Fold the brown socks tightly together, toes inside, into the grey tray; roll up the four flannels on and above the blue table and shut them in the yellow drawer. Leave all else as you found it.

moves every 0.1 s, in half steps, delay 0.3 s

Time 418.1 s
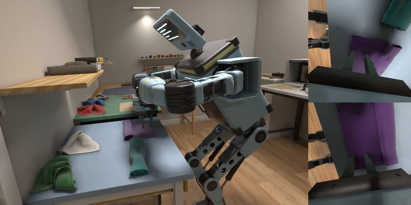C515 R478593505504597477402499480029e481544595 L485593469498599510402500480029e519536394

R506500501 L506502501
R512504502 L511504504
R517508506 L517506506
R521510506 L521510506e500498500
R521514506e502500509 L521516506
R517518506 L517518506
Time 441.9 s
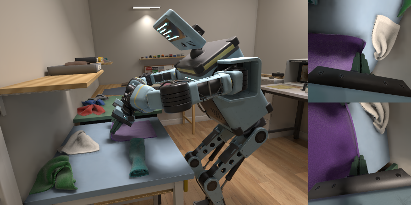C515 R433594496445576466423438484003e480546590 L440594461438578498423438484003e516537398

R520506502500500502500 L520506500
R520508502499500504500 L520506504500498502500
R520508504 L520508504500498502500
R519510506e502500509 L520510504500500502500
R520512504 L518512504500500502500
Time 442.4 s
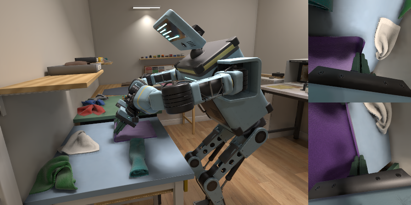C515 R438595496444575465424436485003e481548592 L446596461436577497424437484003e517537396

R516510503 L518512504
R514510503 L514510503
R510508502 L510506502
R506504501 L504504501
hold
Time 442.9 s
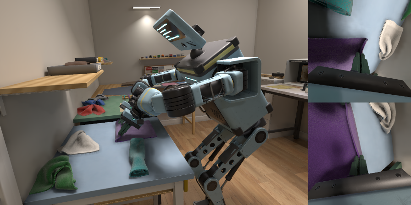C515 R443598497444575465425436485003e481549593 L450598462435576497425436484003e518540395

L500500500
hold
R500500500
R504500501502500502500 L504500501
R506500501 L508500502
R508500502 L508500502
R508502502 L508500502500502502500
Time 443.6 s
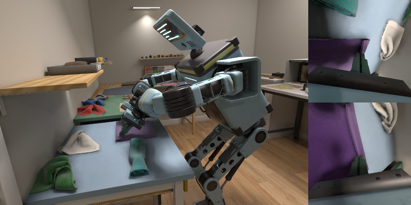C515 R444599498443575465425436485003e481549594 L451599462435576497425436484003e518540395

hold
R502500500 L502500500500500500500
hold
hold
R500500500500498500500 L500500500500500498510
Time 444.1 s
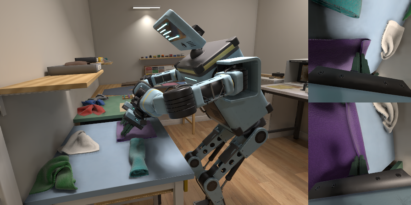C515 R445599498443575466425436484003e482550594 L453599462435576497425435484003e518540394

R500500500500498498506 L500500500501500496507
R500498500501500494500 L500500500501500496500
R502498500500500492506 L502500500502500492504
R502500498500500488500 L504500501503500486500
R502502500504500482504 L504500501504500482509
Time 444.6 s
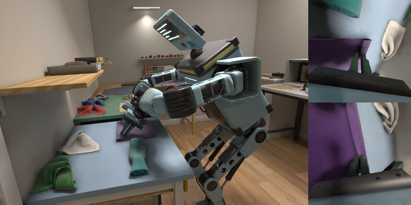C515 R446599498444575465424437483008e482549594 L453599462436577498424437484009e518540395

R504502501505500476500 L504502501505500476500e492482509
R506504501506500471500 L506504501506500473500
R506504501506500469500 L506504501506500469500
R506504501506500469504 L506502501506500469504
R506502501506500469500 L504502501506502469500
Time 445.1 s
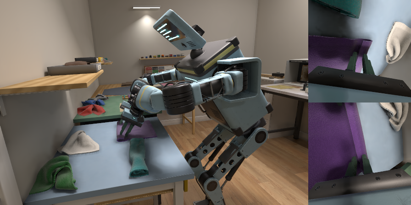C515 R446599498457584468415450482018e481547593 L454599463450587500415451482018e517537395

R506500501508500471500 L504500501506502471500
R502492500508500473500 L502494500506500473500
R498486500505500475500 L498486500505500475500
R492484500505500475500 L494484499505500475500
R490484498505500475500 L490486498505500475500
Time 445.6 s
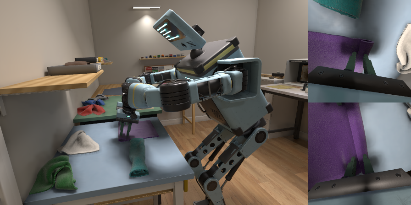C515 R448599498483595474405478480022e479544588 L455599463477597506404478481022e515536398

R485488495505500476500 L486490497505500476500
R480494496504500478500 L482496496504500478500
R476498495504500482500 L480498496504500482500
R478500496503500484500 L480500496501500484500
R484500497502500488500 L486498497500500488500
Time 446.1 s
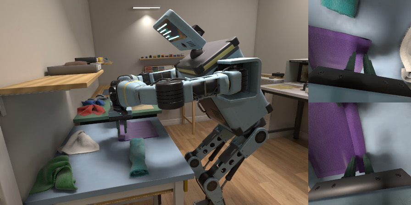C515 R445596498506597478402502479022e477542580 L453596462500599511402502480022e511535405

R488498498502500492500 L490498498502500492500
R494498499
hold
L500500500500500500500
hold
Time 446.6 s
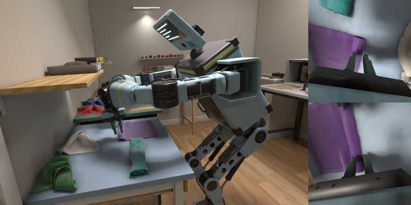C515 R440595497518596481403514479022e476542571 L449595462512598513403514480022e507536413

hold
R500512500 L500512500
R500522500 L500522500e500504502
R502526500500502498500 L500526500500498500500
R502522502 L500522500
R502514502
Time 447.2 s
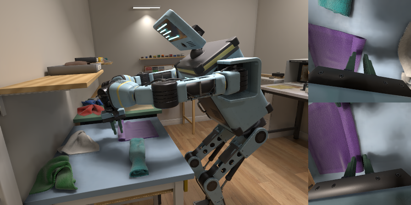C515 R440596497517597481403513479022e476542570 L449596462512598513403514480022e507537413

L500504500
hold
hold
hold
R500502500 L500502500
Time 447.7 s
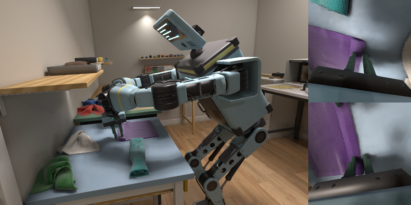C515 R441601497518596481403514480022e477545570 L449601462512598513403514479022e507538413

hold
R500502498 L500502500
R500502498 L500502500
R500504498 L500504500
R502504500500500500494 L500502500500500500494
L502502500
R502502500500500500494 L504500501500500500492
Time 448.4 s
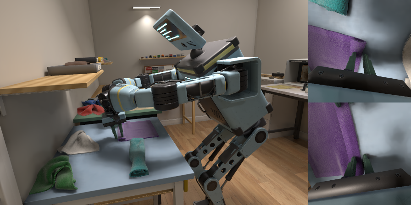C515 R441601497518596481403514480022e477545570 L449601462511598513403514479022e507539413

R502502500 L504502501500500500492
R504502501500500500494 L502502500500500500497
R504502501500500500494 L504504501
R504502501 L504504501
hold
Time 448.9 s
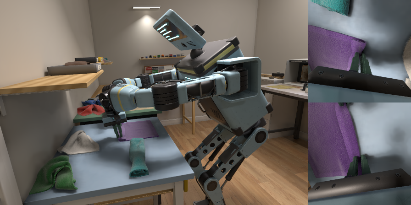C515 R441601497518596481403514480011e477545570 L449601462511598513403514479007e508539413

R502502500 L504504501
L504502501500500500490
hold
hold
hold
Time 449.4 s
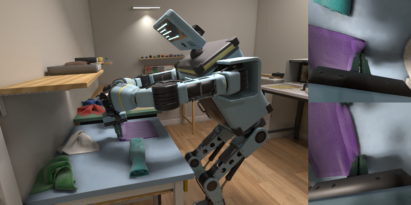C515 R442601497518596481403514480004e477545571 L450600462511598513403514479004e508538412

hold
R500498500501500506500 L500500498497500505500
R502492502499500514500 L500494498496500511500
R502484502496500522500 L500488498494502519500
R502480500495500525500 L500484500495502525500
R502480500494500527500 L502484500494500529500
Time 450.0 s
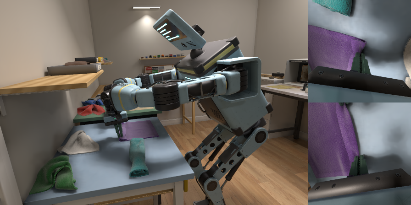C515 R442600497513597481402509480004e477544573 L450600462507599512403509479004e509538410

R504484501494500529500 L504484501494500529500
R504488503494500531500 L504486501494500529500
R504488503494500529500 L504490501494500529500
R504490501494500529500 L506490501494500529500e515486475
R504492499494500529500 L506490501494500529500e512486480
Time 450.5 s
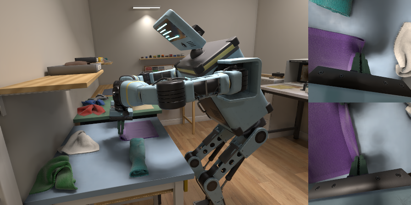C515 R443596497490596476403485480003e477542582 L451596462484598507403485480004e512535403

R506494501494500529500 L504494501494500531500
R504496501496500522500 L504498501495500524500
R502500500498500510500
hold
L498500500
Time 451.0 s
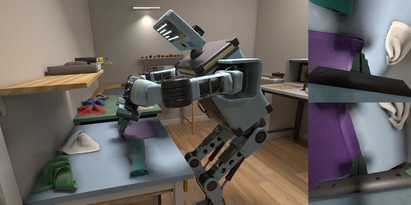C515 R445594498464589470411458482000e479542590 L452594462457590501411458482004e516532397

R500500500500500498507 L500500500
R498500500502500492500
R496502499503500484509
R496502499505500476500 L500500500
R494502499506500471509
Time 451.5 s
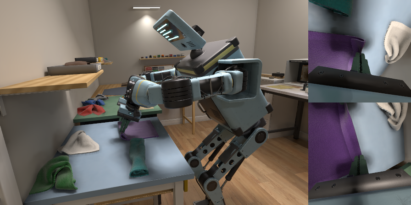C515 R444594498464589470411458482005e479543590 L452594462456590501412456482004e516533396

R494502499506500469500
R495502497505500466504
R495504497505500466500
R494506499507500467500
R492510498506500469500
